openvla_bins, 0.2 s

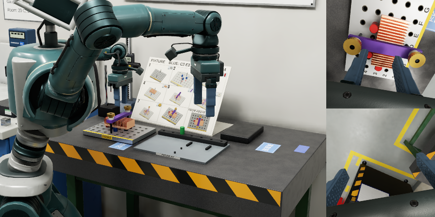R 103 -8 1270, 0 96 27, -18 -27 95, 110. L -171 -27 2025, 0 96 26, -49 23 -84, 41. Base. Camera 659, 0 -96 -27

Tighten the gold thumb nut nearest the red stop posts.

128 128 128 128 128 128 255 134 125 137 128 50 106 95 128 128 128
